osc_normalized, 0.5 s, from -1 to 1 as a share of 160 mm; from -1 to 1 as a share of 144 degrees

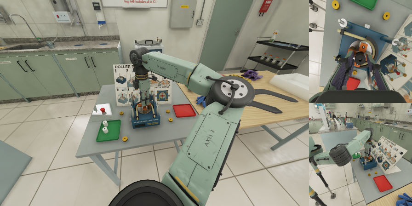R 717 -36 929, 0 0 -100, 95 32 0, 36. Base. Camera 240 -15 1311, 75 -13 -65, -18 -98 0

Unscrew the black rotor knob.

[-0.001, -0.003, -0.001, -0.001, 0.000, -0.190, 0.66, 0.000, 0.000, 0.000]
